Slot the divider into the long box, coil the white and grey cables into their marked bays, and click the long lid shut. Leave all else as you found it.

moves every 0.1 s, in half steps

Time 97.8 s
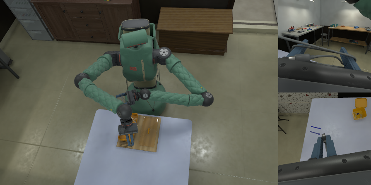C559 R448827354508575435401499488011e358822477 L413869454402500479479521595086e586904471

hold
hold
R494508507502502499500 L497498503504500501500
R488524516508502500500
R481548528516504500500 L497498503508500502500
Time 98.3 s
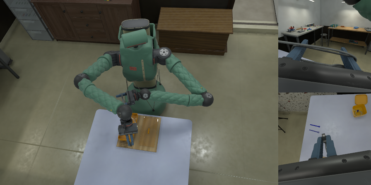C559 R447831356507578438401500489011e357823476 L413869454402500479479520596087e586905471

R474568539524506502500e489528485 L497498503510500502500
R468588548532508503500e483532486 L497498503510500500500
R464596557536508502500e477536484 L498498501510500500500
R459598560536510502500e473540483 L497498497510500502500
R455592559534512502500e471542485 L496502493510500502500
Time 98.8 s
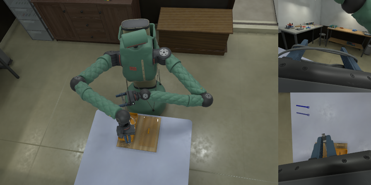C559 R439855369501592462400500497011e348829475 L413869453402500479479511597087e585907470

R450582554533514500500e468542486 L499502487508500502500
R441570552529516499500e463538491 L500502482508500502500
R417558546527522498500e451536501 L500504475506496501500
R393550545525530498500e436536510 L501504471504492501500
R369544541524538495500e422536519 L500504467504490501500
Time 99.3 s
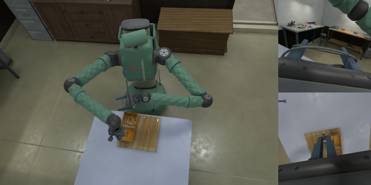C559 R418873381498599486402500518011e333836478 L413870447403500475475505597087e585909470

R363542540522544495500e418536526 L500504463502488500500
R374538547515546495500e418532532 L501504459502488500500
R396534558511546496500e421526541 L504506458500490500500
R408530577507550497500e416520552 L506506456500492500500
R418530594505554497500e414520562 L507506454500492500500
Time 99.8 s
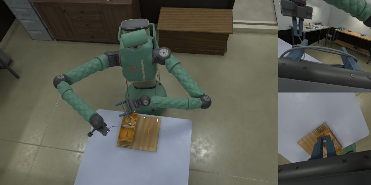C559 R389883396499600497418500557011e308842491 L414872435406500467467504594087e583914470

R422528605502556499500e414520568 L504506456500492500500
R424524614502562499500e412520578 L505508452500492500500
R437516621502564499500e422516580 L505506454500492500500
R462510627502560499500e435512575 L507506454500492500500
R507506637502552499500e454504563 L508504459500494500500
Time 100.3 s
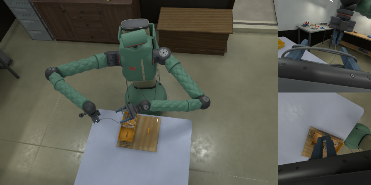C559 R373889428500600499461501592011e285845514 L415875422408500460460504592087e582916469

R548502647502542499500e473494545 L507504463500496500500
R575502645502534500500e490486526 L506504466500496502500
R585500635500526500500e504478511 L506502466
R585492608500514500500e520470494 L503504468500498500500
R576478577502506499500e528466484 L505502470
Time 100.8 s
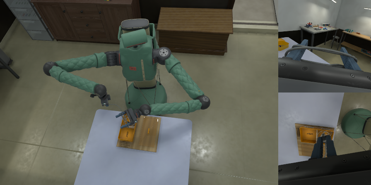C559 R391890461499600499484501599011e281840523 L416876413409500458458503591087e581915469

R556462550e528468484 L504504472
R532452528e518476492 L505504477
R510438517e512480501 L502500484
R498430516e506482508 L500498492
R492426517e504482509 L501498496
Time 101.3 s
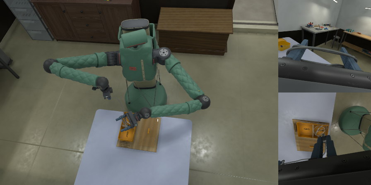C559 R396876467500600500484500599011e285833525 L416878407409500458458503591087e581913468

R494428515e506482508
R497440514e507484504
R500460510
R501476504
hold
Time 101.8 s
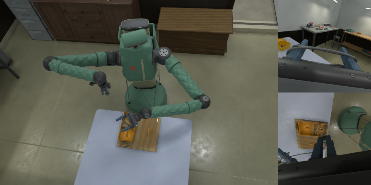C559 R395865469500600500484500599011e285829528 L417878407409500458458503591087e581913468

hold
hold
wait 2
L503498503
R503498503 L506498501
L506496501
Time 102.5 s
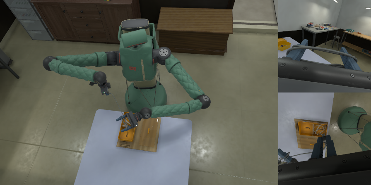C559 R395865469500600500484500599011e285829528 L417878407409500458458503591087e581913469

L503496503
hold
hold
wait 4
R500490500 L501500504503500495500
R499484498 L501506506507500489500
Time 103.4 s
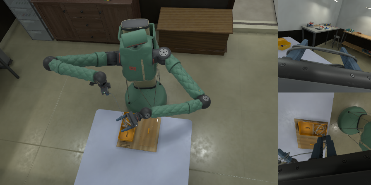C559 R395864469500600500484500599011e285829528 L417878407409502458458503591087e582911469

R491476494 L502510509511500480500
R482468488 L502518511515500471500
R472464477 L501520515519500461500
R464466469 L500526516522500458500
R455470457 L504528517525498455500
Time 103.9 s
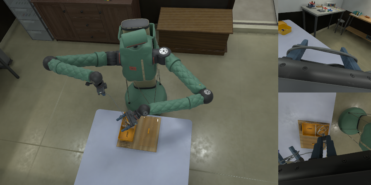C559 R389857464500600500484500599011e284830529 L417883410414532460458501591087e582888469

R449476447e497510493 L506530520527498453500
R444486440e498512491 L505528522525498453500
R443496435500498502500e497518485 L506526520525498455500
R444510423498488501500e501526471 L508524520525498455500
R446524407498476501500e505528460 L510524521525496455500
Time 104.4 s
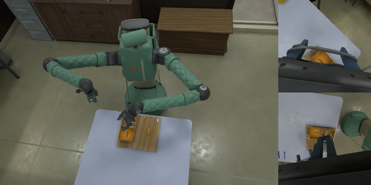C559 R374855447500600500481500598011e283834527 L418891414437572471456497590087e572869466

R450544390500462500500e513534445 L511528523526496453500
R459562377500450500500e520540431 L513528524526494449500
R476582375498444501500e527544422 L512528526526494449500
R491594379498442501500e534544418 L514526528526494451500
R510598397498444501500e538544418 L514522528523494454500
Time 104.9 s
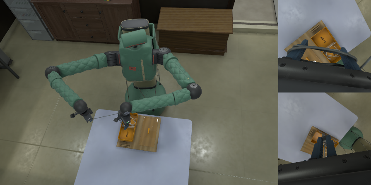C559 R365874415501600501442500581011e287843512 L420899420476597490449497586087e554854462

R523592419498448501500e535542428 L512518526517496461500
R531572439498454501500e535534436 L509518525513496472500
R539554449498458501500e538526441 L507516524508496481500
R543532459498462501500 L504514519
R541516464498466501500 L501512515500500500500
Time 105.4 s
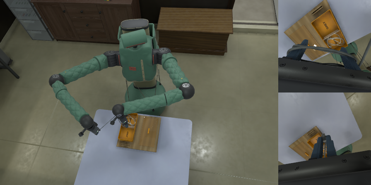C559 R373891399500600501414500552011e295850498 L421904425501600501444500583087e543849460

R535508473498474501500 L500508510498500501500
R524504483498482501500 L500504508498500501500
R512500493
L501500506
hold
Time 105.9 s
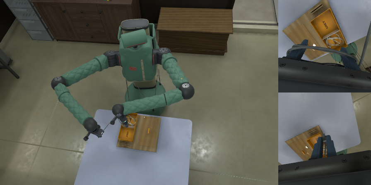C559 R378893395500600501408500539011e299851493 L421906426501600501442500581087e543849460

hold
R502514499 L500514502
R499536498 L498536501
R495566495e499532487 L496566499
R493588494e495540486 L493590496e492554480
